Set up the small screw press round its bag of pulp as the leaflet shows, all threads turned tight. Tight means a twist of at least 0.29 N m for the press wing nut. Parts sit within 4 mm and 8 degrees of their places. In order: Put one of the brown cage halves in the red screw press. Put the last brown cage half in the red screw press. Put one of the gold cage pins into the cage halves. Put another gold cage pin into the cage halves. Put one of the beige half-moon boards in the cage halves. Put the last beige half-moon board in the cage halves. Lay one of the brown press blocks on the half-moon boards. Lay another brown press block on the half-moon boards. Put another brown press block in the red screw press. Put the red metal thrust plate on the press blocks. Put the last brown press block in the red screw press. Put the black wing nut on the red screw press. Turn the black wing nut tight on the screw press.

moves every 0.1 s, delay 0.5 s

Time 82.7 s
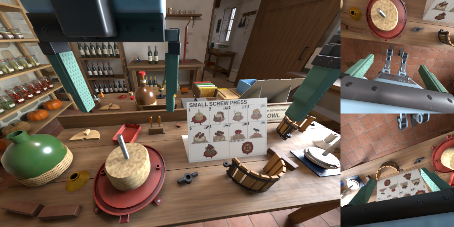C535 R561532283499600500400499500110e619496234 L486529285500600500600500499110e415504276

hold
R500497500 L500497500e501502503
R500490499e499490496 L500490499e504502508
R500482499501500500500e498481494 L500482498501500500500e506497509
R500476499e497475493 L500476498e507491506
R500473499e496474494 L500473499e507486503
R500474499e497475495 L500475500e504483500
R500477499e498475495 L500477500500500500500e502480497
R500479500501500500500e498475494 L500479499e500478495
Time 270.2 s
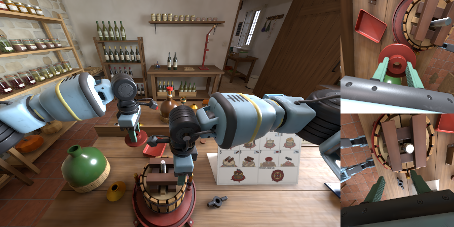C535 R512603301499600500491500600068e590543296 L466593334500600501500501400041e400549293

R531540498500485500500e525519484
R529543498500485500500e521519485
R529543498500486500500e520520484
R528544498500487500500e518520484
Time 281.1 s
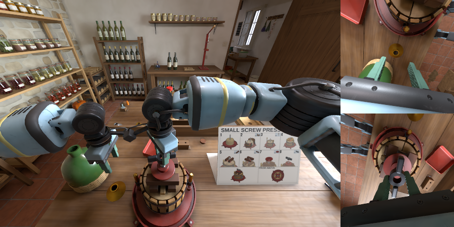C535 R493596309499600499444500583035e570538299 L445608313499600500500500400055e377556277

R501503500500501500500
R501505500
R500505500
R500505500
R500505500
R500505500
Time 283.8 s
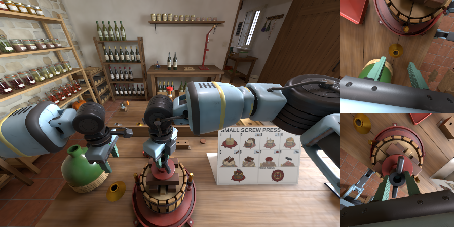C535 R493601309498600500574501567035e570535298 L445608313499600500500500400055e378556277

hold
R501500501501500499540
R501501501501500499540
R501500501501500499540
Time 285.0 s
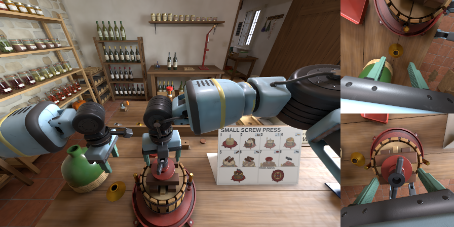C535 R493601309500600502599500515106e569532298 L445608313499600500500500400055e377556277

R531499533499495500500
R534500524500494500500
R534500508500494500500
R533500493500495500500
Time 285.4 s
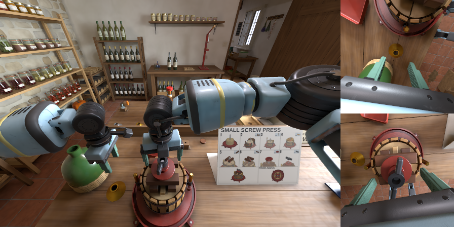C535 R495601312500600501599500517106e570533298 L446608313499600500500500400055e378556277

R527500480500495500500e529493490
R517501471500495500500e522493491
R501501467500495499500
R486501468500494499500
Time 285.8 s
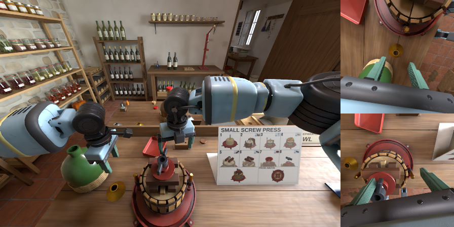C535 R509601322499600501597501525107e582535296 L445608313499600500500500400055e378556277

R473500476499494500500
R465500488499494500500
R462501503500494500500
R465501517500494500500
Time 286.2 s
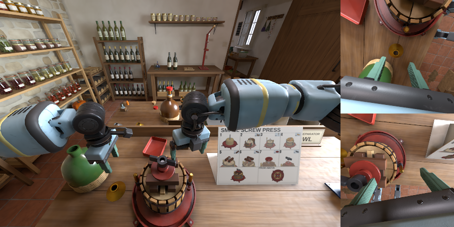C535 R516601312499600501595500532106e590533293 L445608313499600500500500400055e377556277

R475501530500495501500
R488500538500495501500
R504500539500495500500
R517500534501495500500
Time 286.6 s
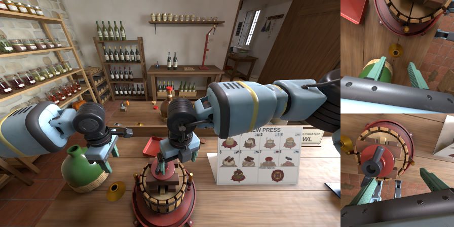C535 R503602306500600501592500540106e578533297 L445608313499600500500500400055e377556277

R529501523501495500500e520501498
R535501511500495500500e529498495
R534501495500495500500
R529501482500494500500
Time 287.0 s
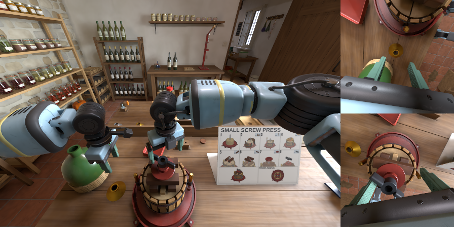C535 R497602320499600500588501548106e571537299 L445608313499600500500500400055e378556277

R516501471500494500500
R503500466500495500500
R487500468500495500500
R474500474500494500500
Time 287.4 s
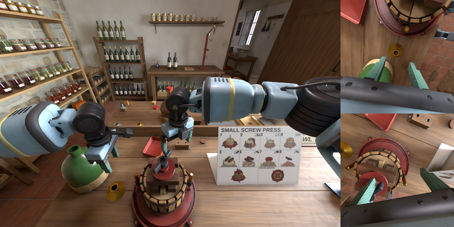C535 R510602326499600500584500554106e582537297 L445608313499600500500500400055e377556277

R465501486500494500500
R461501500499494500500
R464501516499495500500
R472500528500495500500e468505505
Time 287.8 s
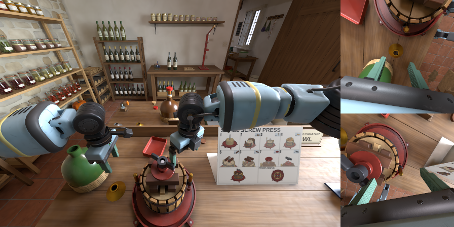C535 R512602313499600501579500561106e587536295 L445608313499600500500500400055e377556277

R486501536500495500500e479505503
R501501539501495500500
R516500534501495501500
R527500525500494501500
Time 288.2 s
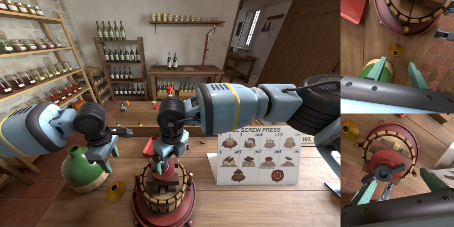C535 R497603312499600500574500568106e573537299 L445608313499600500500500400055e378556277

R533501511500495500500
R534501497501495500500
R528500482501494500500
R518500471500494500500
